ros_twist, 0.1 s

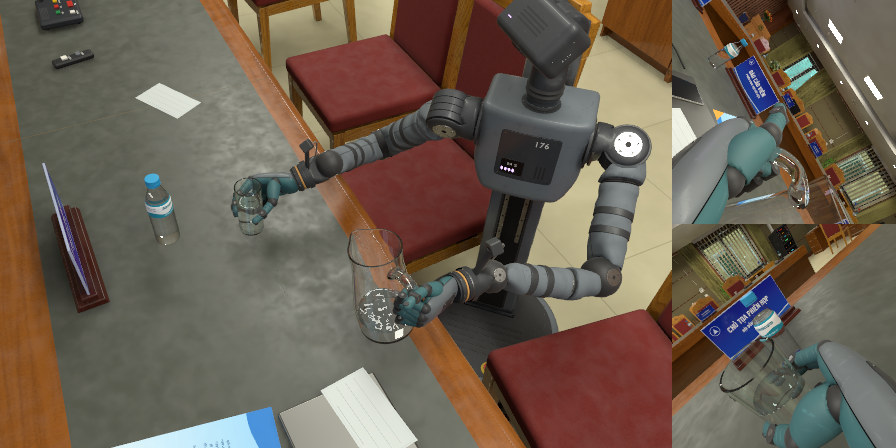R 383 -554 88, 92 -17 -34, -18 -98 0, 35, tips 15 15 124, 26 64 125, 11 66 126, -10 43 56, -22 42 51. L 560 -177 198, 16 -97 17, -99 -16 2, 0, tips 54 -100 77, 22 -38 60, 5 -42 53, -12 -43 54, -29 -45 58. Camera 1260 13 1101, -65 -26 -72, -36 93 -1

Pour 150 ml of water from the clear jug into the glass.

right_twist: {linear: {x: -0.132, y: -0.137, z: -0.001}, angular: {x: 0.00, y: 0.00, z: 0.00}}
right_gripper: {position: 0.021}
right_thumb: {thumb_x: 0.000, thumb_y: 0.000, thumb_z: 0.000}
right_index: {index_x: 0.000, index_y: 0.000, index_z: 0.000}
right_middle: {middle_x: 0.000, middle_y: 0.000, middle_z: 0.000}
right_ring: {ring_x: 0.000, ring_y: 0.000, ring_z: 0.000}
right_little: {little_x: 0.000, little_y: 0.000, little_z: 0.000}
left_twist: {linear: {x: 0.002, y: -0.026, z: -0.012}, angular: {x: -0.20, y: 0.05, z: -0.09}}
left_gripper: {position: 0.000}
left_thumb: {thumb_x: 0.000, thumb_y: 0.000, thumb_z: 0.000}
left_index: {index_x: 0.000, index_y: 0.000, index_z: 0.000}
left_middle: {middle_x: 0.000, middle_y: 0.000, middle_z: 0.000}
left_ring: {ring_x: 0.000, ring_y: 0.000, ring_z: 0.000}
left_little: {little_x: 0.000, little_y: 0.000, little_z: 0.000}
